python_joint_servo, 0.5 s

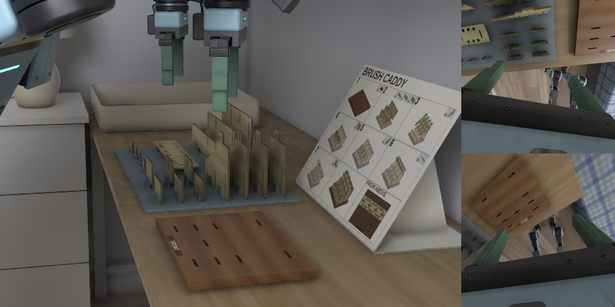R joints 144 13 -90 79 -70 98 -112, 523 -27 1041, 0 0 -100, 0 -100 0, 110. L joints 17 117 33 125 119 -87 48, 378 341 1019, 2 1 -100, 3 -100 -1, 110. Torso joints 341. Base. Camera 637 -994 1200, -10 96 -24, 99 11 2
right.servo_j([2.505, 0.223, -1.579, 1.382, -1.217, 1.712, -1.959])
right.gripper.move(0.110)
left.servo_j([0.295, 2.041, 0.575, 2.189, 2.081, -1.522, 0.834])
left.gripper.move(0.110)
torso.move(0.341)
base.move(0.000, 0.000, 0.000)

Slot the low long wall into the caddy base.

right.servo_j([2.508, 0.223, -1.578, 1.381, -1.216, 1.714, -1.959])
left.servo_j([0.500, 2.001, 0.367, 2.165, 2.043, -1.552, 0.788])
torso.move(0.339)
